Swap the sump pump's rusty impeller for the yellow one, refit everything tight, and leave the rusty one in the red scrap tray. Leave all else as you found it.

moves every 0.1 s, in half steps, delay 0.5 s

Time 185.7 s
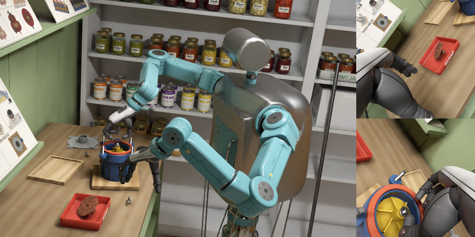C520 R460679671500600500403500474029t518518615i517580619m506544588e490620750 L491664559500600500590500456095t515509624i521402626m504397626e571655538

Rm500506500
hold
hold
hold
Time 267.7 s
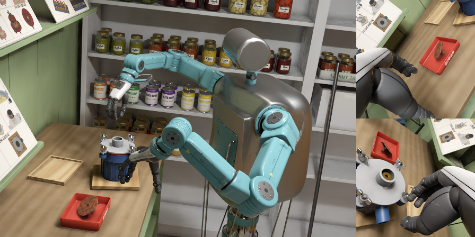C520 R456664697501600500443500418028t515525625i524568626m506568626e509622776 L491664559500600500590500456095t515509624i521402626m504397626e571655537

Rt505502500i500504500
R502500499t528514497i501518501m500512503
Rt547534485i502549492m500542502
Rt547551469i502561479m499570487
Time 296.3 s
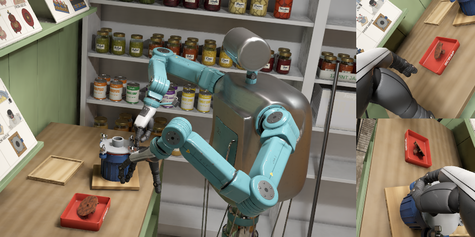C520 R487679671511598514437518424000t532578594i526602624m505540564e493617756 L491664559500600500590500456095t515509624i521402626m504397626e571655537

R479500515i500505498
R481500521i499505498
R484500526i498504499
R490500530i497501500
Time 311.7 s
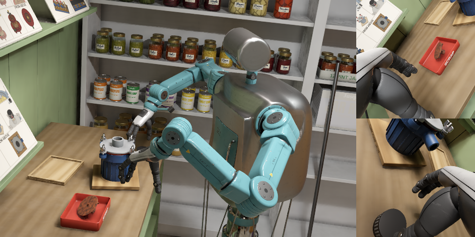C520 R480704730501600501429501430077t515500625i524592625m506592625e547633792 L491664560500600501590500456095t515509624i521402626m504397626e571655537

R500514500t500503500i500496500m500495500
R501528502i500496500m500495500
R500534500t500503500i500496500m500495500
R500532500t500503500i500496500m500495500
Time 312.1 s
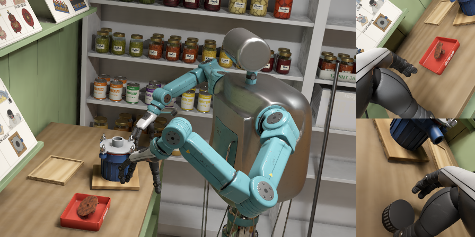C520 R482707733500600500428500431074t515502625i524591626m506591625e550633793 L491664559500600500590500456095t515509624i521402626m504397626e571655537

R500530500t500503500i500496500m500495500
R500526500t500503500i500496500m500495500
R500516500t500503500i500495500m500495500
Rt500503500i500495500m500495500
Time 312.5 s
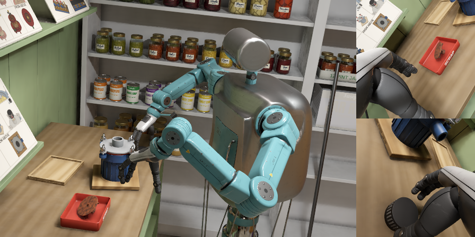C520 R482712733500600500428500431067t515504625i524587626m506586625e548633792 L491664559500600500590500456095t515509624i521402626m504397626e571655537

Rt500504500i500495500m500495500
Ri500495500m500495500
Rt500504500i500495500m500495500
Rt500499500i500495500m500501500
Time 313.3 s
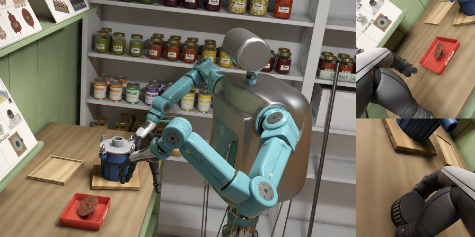C520 R482717733500600500428500431051t515510625i524576626m506575626e545633792 L491664559500600500590500456095t515509624i521402626m504397626e571655537

Rt503538491i498480496m499481494
Rm499480494
hold
Rt503538490m500482494
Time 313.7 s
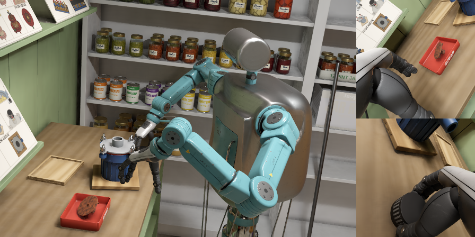C520 R482717733500600500428500431048t515512624i524575625m506574625e545633792 L491664559500600500590500456095t515509624i521402626m504397626e571655537

hold
hold
R500494500
R500484500
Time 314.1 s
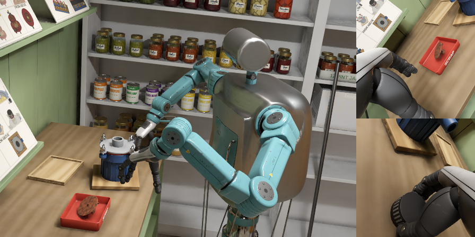C520 R482717733500600500428500431047t515512624i524574625m505573625e545633792 L491664559500600500590500456095t515509624i521402626m504397626e571655537

R499456498
R500430496
R498410487
R493400477
R486400464
R483406453
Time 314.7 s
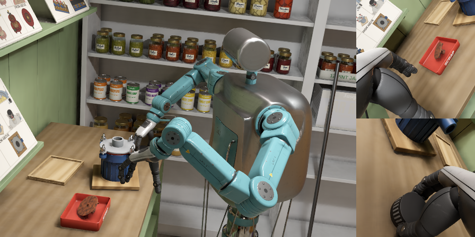C520 R482715733500600500428500431047t515512624i524574626m506573625e547633792 L491664559500600500590500456095t515509624i521402626m504397626e571655537

R480416438
R476424427
R472436418
R470446410
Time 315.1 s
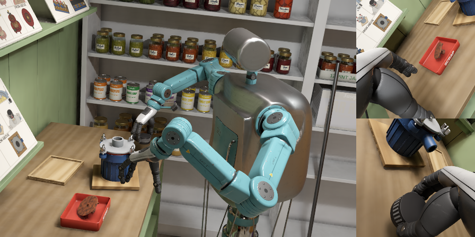C520 R481695729500600500428500431047t515512624i524574626m506573625e550632793 L491664559500600500590500456095t515509624i521402626m504397626e571655537

R468458406
R468464402
R467472400e400472432
R466480398e409470427
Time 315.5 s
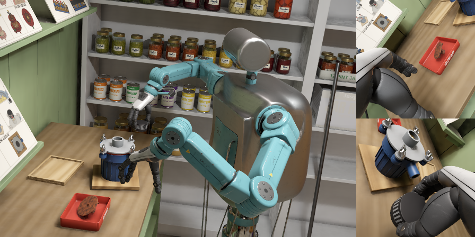C520 R476678716500600500428500431047t515512624i524574626m506573625e534629789 L491664559500600500590500456095t515509624i521402626m504397626e571655537

R466488398
R466498403
R475516425
R485532454
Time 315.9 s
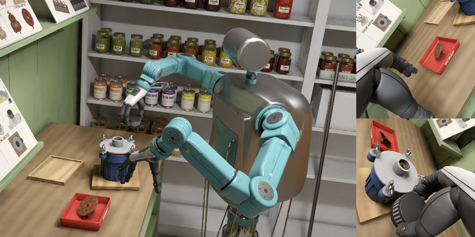C520 R469669695501600500428501431047t515512624i524574626m506573625e512625778 L491664559500600500590500456095t515509624i521402626m504397626e571655537

R495526480
hold
hold
hold
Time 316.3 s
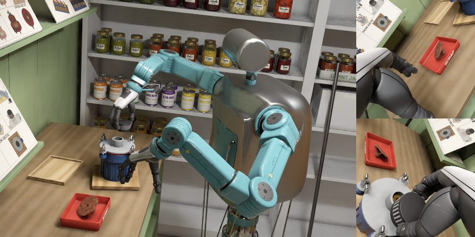C520 R462667675501600501428501431047t515512624i524574626m506573625e496621761 L491664559500600500590500456095t515509624i521402626m504397626e570655537

hold
hold
R499500503
hold
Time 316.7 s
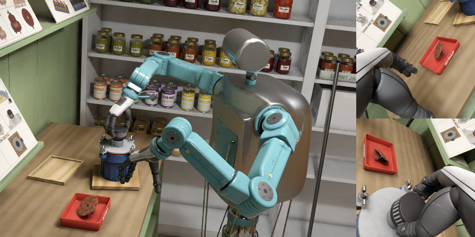C520 R461671670500600500428500431047t515512624i524574626m506573625e494622759 L491664559500600500590500456095t515509624i521402626m504397626e570655537

R498500501
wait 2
R497502499
R495504496
R496510497
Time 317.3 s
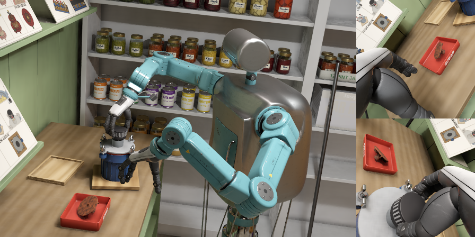C520 R460671671500600500428500431047t515512624i524574626m506573625e495622759 L491664559500600500590500456095t515509624i521402626m504397626e570655537

R499516498
R500518500
R500518500
R500514500
R500510500
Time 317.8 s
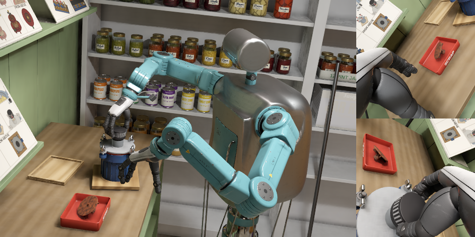C520 R460672670500600500428500431047t515512624i524574626m506573625e494623759 L491664559500600500590500456095t515509624i521402626m504397626e570655537

R500510500
R500512500
hold
R500510500
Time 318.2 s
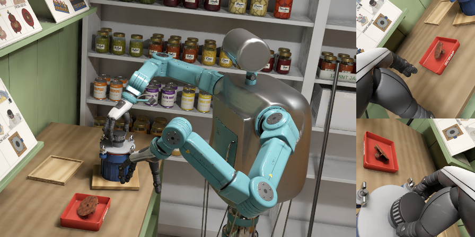C520 R460676670500600500428500431047t515512624i524574626m506573625e494624759 L491664559500600500590500456095t515509624i521402626m504397626e570655537

R500504500
R500500500
R500496500
hold
R499494498
hold
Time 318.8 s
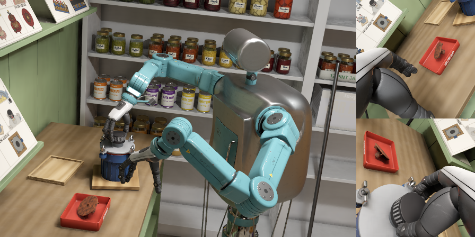C520 R460676670500600500428500431047t515512624i524574626m506573625e494624759 L491664559500600500590500456095t515509624i521402626m504397626e570655537

hold
R500496500t501520497i499490498m500491497
R500496500500498500500t500501500i500500501m500499500
Rt500499500i500501500m500501500
R500496500500498500500t500499500i500502500m500502500
R500498500500498500500t500499500m500502500
R500500500500498500500t500498500i500503500m500503500
R500502500500498500500t500495500i500508500m500509500
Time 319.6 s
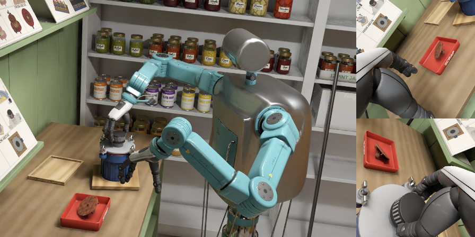C520 R460676670500600500428500431047t515511624i524574626m506573625e494624759 L491664559500600500590500456095t515509624i521402626m504397626e570655537

R500500500500498500500t500491500i500513500m500514500
R500496500t500494500i500511500m501512500
R500488500t500498500
R500472500t500502500e501482497
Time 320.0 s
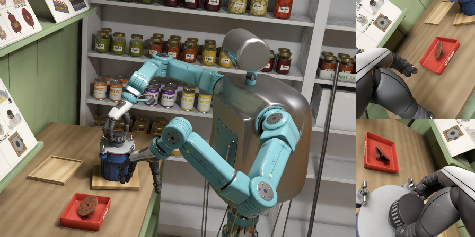C520 R460675670500600500429500430052t515508624i524576626m506575626e494624759 L491664559500600500590500456095t515509624i521402626m504397626e570655537

R503454505
R503446528
R504448556
R505456580
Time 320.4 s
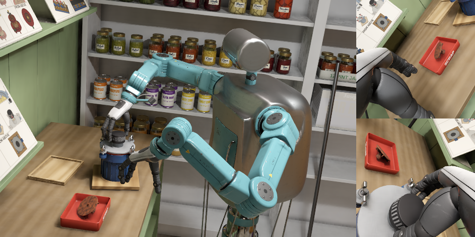C520 R459675670500600500430500429072t515501625i524588626m506588626e494624759 L491664559500600500590500456095t515509624i521402626m504397626e570655537

R508464595
R506468600502498499500
R505472598
R506478582
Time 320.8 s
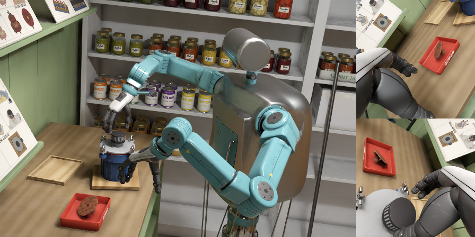C520 R460666672500600500430500429072t515503625i524590626m507590626e496620761 L491664559500600501590500456095t515509624i521402626m504397626e571655537

R505484563
R502490535
hold
hold
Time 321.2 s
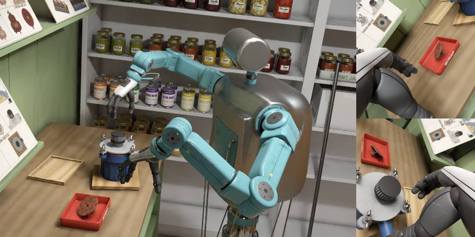C520 R461658691500600500430499428072t515503625i524590626m507590626e508621774 L491664559500600501590500456095t515509624i521402626m504397626e571655537

hold
hold
hold
hold
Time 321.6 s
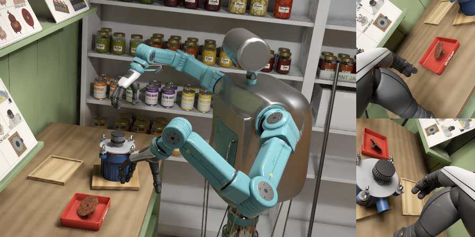C520 R463654705500600500431500428072t515503625i524590626m507590626e517624781 L491664559500600501590500456095t515509624i521402626m504397626e571655537

hold
hold
hold
hold
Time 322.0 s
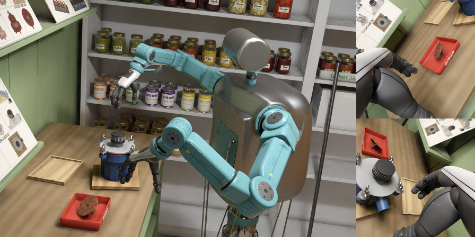C520 R463654705500600500430500428072t515503625i524590626m507590626e517624781 L491664559500600500590500456095t515509624i521402626m504397626e571655537

hold
hold
hold
hold
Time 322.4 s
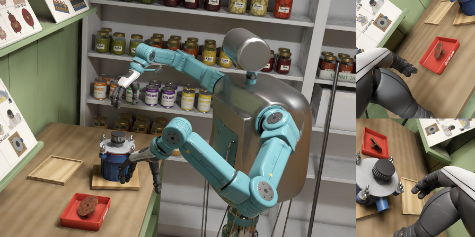C520 R463654705500600500430500428072t515503625i524590626m507590626e517624781 L491664559500600500590500456095t515509624i521402626m504397626e571655537

hold
hold
hold
hold
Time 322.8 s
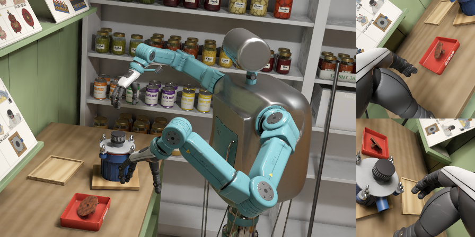C520 R463654705500600500430500428072t515503625i524590626m507590626e517624781 L491664559500600500590500456095t515509624i521402626m504397626e571655537

done
